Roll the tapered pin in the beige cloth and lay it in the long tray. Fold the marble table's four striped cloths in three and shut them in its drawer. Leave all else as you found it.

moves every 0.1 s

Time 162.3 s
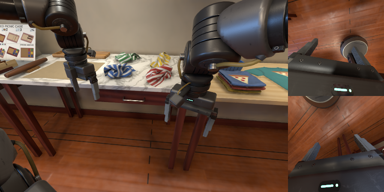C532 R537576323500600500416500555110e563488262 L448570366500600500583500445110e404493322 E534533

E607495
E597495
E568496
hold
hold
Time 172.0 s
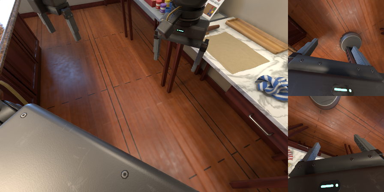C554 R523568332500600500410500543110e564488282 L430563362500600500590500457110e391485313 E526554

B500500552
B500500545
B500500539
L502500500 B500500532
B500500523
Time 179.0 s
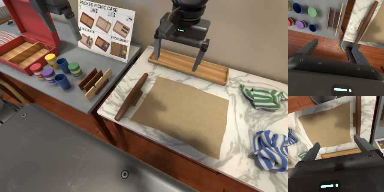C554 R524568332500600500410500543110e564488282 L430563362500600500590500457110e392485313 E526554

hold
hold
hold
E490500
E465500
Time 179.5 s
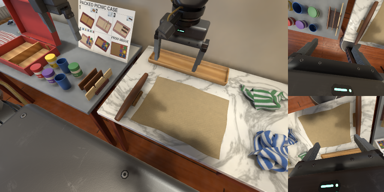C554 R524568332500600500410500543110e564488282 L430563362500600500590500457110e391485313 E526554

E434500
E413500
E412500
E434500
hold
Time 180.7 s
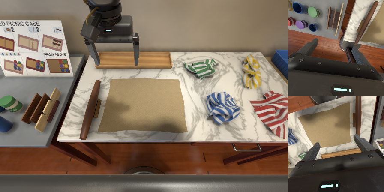C554 R479568332500600500400500500110e537488305 L381563319500600500600500500110e368485258 E500554

R509503498500505500495
R516506496500509500500
R521508495500512500490
R526509494500514500500
R529510494500517500495
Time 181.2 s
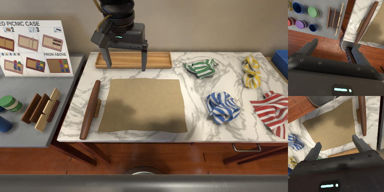C554 R487572330500600500401500517100e546489309 L381563319500600500600500500110e368485258 E500554

R530510493500518500500
R530510493500518500495
R530511493500517500500
R531511492499517500495
R531511493499517500500
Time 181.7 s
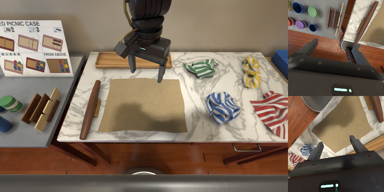C554 R503577327500600500412500548085e563492314 L381563319500600500600500500110e368485258 E500554

R530511493500518500495
R530511493500518500500
R530511493500517500495
R530511493500517500500
R530510493499518499495
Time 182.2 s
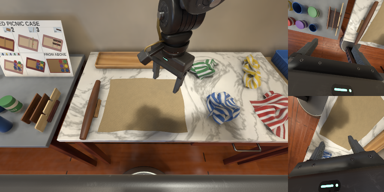C554 R519583323499600501432499573075e579496316 L381563319500600500600500500110e368485258 E500554

R530510493499518499500
R530511492500517500495
R530511493500517500500e528506495
R531511493500518500495
R531511493500518500500
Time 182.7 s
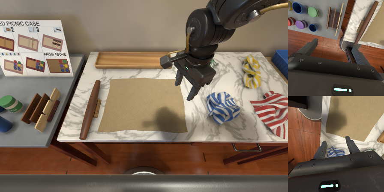C554 R535589320500600500460500591060e594500314 L381562319500600500600500500110e368485258 E500554

R530511493500517500495
R530511493500517499500
R529510493500517499497
R526509494500515500500
R523508494499513500500
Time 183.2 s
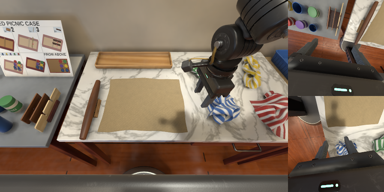C554 R549594316500600501487499599052e608506310 L381562319500600500600500500110e368485258 E500554

R518507495499510500500
R512504497500507500500e510501494
R506502499500504500500
R502500500500501500497
R500500500500500500497
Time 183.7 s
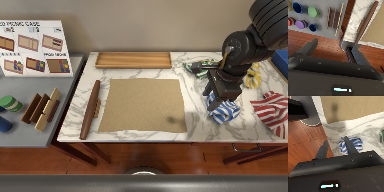C554 R556597315500600500501500600052e614507308 L381563319500600500600500500110e368485258 E500554

R500500500500500500497
hold
hold
hold
L498500499
L496501498501500499500
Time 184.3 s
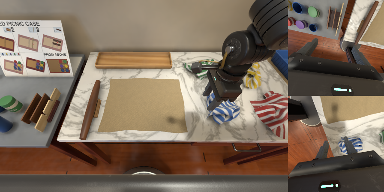C554 R556597315500600500501500600049e614507308 L381563319500600500600500500110e367485258 E500554

L493501496502501498500
L490501494502502498500
L488503492502502498500e491506485
L487505491503502497500e489508482
L486506490504503496500e486513480
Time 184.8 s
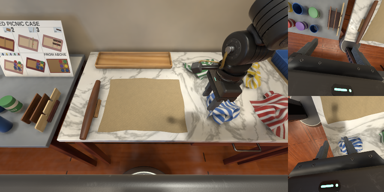C554 R556597315500600500501500600049e614508308 L375564315506600505600495497110e362489251 E500554

L485508489504504496500e484517478
L485512488504505495500e483520478
L486515488505506494500e482524478
L489518490506508494500e481528478
L492521491506509493500e481532480
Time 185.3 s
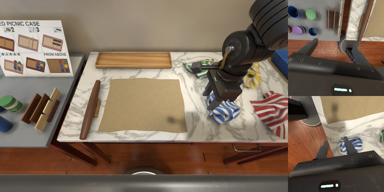C554 R556597315500600500501500600049e614507308 L368571310516598512598486486110e353501239 E500554

L496524493506511493500
L501527496507513493500
L507529499508515493500
L513530503509516492500e485545495
L520531507509519492500e485550502
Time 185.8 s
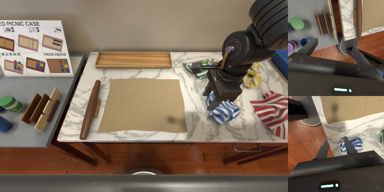C554 R556597315500600500501500600049e614507308 L371587309535591520587476456110e344522233 E500554

L526530510510521493500e489549510
L533529514511523494500e493546518
R500500500 L540526516511526494500e495543525
L546523518512529495500
L550519518513531496500e501536537
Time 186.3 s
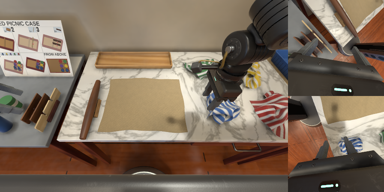C554 R556597315500600500501500600049e614507308 L389599316552584517558480421110e340546243 E500554

L554515518514533497500e505529542
L554510517514533498500e509520546
L554506515515535500500e512513551
L553503513516535501500e515506550
L549501511516535503500e518497550
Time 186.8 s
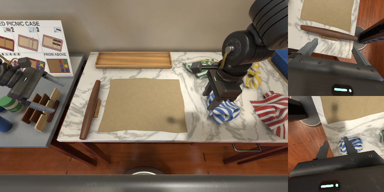C554 R556597315500600500501500600049e614507308 L419605325560580501493507400110e345556268 E500554

L545499508515534504500e520489549
L539496506515534506500e522483548
L533495505515533507500e523478543
L527495504514531508500e525471537
L521495504514530510500e526468534
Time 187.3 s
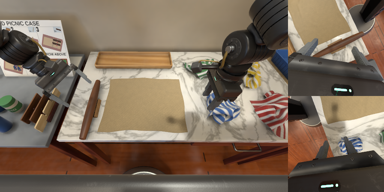C554 R556597315500600500500500600049e614507308 L436603328549587491441525424110e357546292 E500554

L515494503513528511500e526467529
L510493503511526511500e526464524
L505493504510525511500e527464520
L501492505509523511500e525465515
L498492505508520511500e523466511
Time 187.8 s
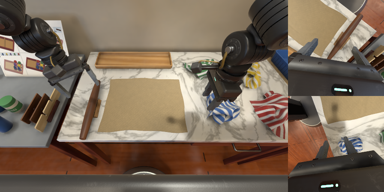C554 R556597315500600500501500600049e614507308 L441600330523597492407520469110e371528304 E500554

L496492505507517511500e522468508
L495492505506515510500e520471505
L494492505505513509500e518474503
L493493504504511508500e515478501
L494494503503509507500e513482501
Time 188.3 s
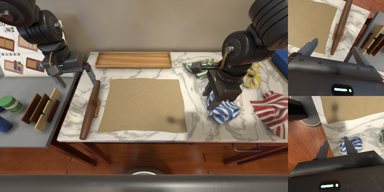C554 R556597315500600500500500600049e614507308 L438596333505600498400505495110e380513307 E500554

L495495503503506506500e510486500
L496496502502504504500e507490500
L498498501501503502500
hold
hold
hold
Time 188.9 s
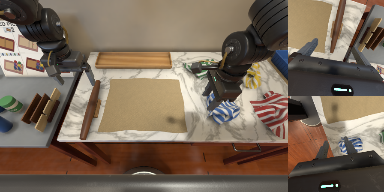C554 R556597315500600500501500600049e614507308 L436595334500600500400500501110e384509307 E500554

L500505499500500500497
L500511499500500500490e502502502
L499520500e502506504
L499525501500499500490
L500533500
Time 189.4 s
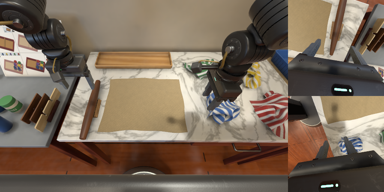C554 R556597315500600500500500600049e614507308 L436602334500600500400500501090e384512309 E500554

L499537500500500500490
L499540499
L499538499500500500495
L500532500
L500527500
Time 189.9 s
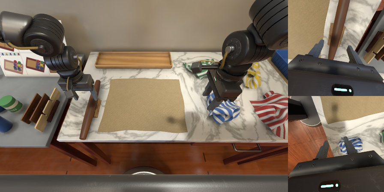C554 R556597315500600500501500600049e614507308 L436620333500600499400500500075e385525314 E500554

L500523500e504514506
L500521500501500500496e503512505
L500520500e501513504
L500520499e502514504
L500518500
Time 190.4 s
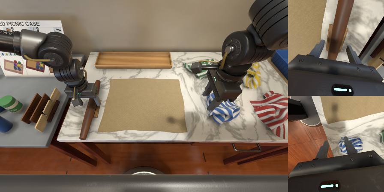C554 R556597315500600500501500600049e614507308 L436633334500600500400500500071e386533317 E500554

L499514500
L500508499
L500502499
hold
hold
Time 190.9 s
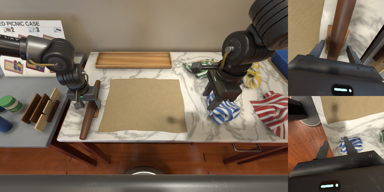C554 R556597315500600500501500600049e614507308 L436637334500600500400500500071e386536318 E500554

L500500500
hold
L500500500500500500493
hold
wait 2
L500500500500500500493
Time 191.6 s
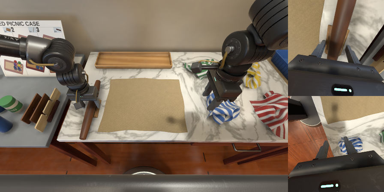C554 R556597315500600500501500600049e614507308 L436637334500600500400500500064e386536318 E500554

hold
L500500500500500500493
hold
L500500499500500500493
hold
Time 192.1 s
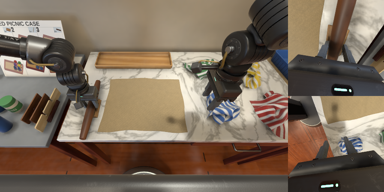C554 R556597315500600500501500600049e614507308 L436637334500600500400500501043e386536318 E500554

L500500500500500500493
hold
L500500500500500500493
hold
hold
L500500500500500500504
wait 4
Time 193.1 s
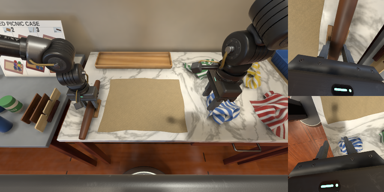C554 R556597315500600500501500600049e614507308 L436637333500600500400500500038e386536318 E500554

L500493500
L501486500
L501478500
L500474500
L501475501
